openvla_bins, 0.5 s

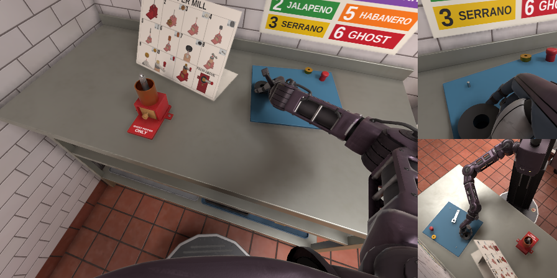R 200 -192 706, -43 -10 90, 79 -51 33, 35, tips 12 6 105, 12 70 106, 6 37 58, -8 34 52, -17 33 47. Base. Head -2 57. Camera 514, 0 -54 -84

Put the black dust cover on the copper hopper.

103 111 92 127 123 112 63 128 128 128 129 128 128 128 128 126 128 128 127 128 128 126 128 128 128 128 128
